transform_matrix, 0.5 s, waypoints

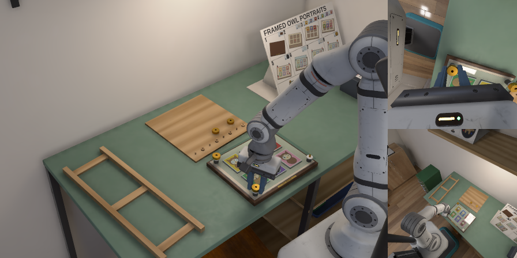R 347 105 52, 0 0 -100, 90 43 0, 24. Base. Camera -319 810 1032, 63 -46 -63, -58 -81 0
matrix: -0.430 0.903 0.001 0.347 0.903 0.430 0.001 0.105 0.000 0.001 -1.000 0.052; gripper: 0.024
base: 0.000 0.000 0.000

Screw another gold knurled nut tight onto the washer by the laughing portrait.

matrix: 0.705 0.709 0.001 0.347 0.709 -0.705 -0.001 0.105 0.000 0.001 -1.000 0.053; gripper: 0.013
